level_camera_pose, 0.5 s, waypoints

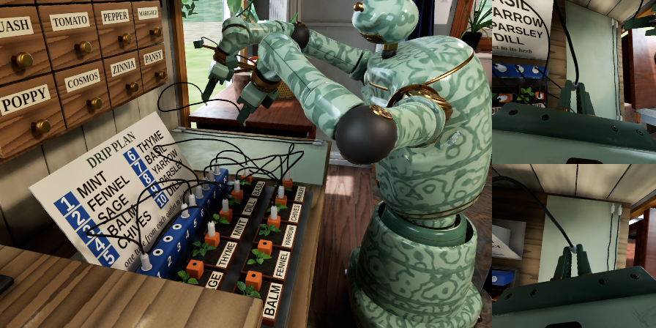R -127 289 1075, -46 88 10, -4 -14 99, 11. L -8 283 858, -38 80 46, 46 -27 85, 12. Base. Camera 463, 0 44 90, 100 1 0
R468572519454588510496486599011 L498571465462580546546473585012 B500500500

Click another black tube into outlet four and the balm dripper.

R468572518454588510496486599000 L498571464462580546546473585000 B475570544
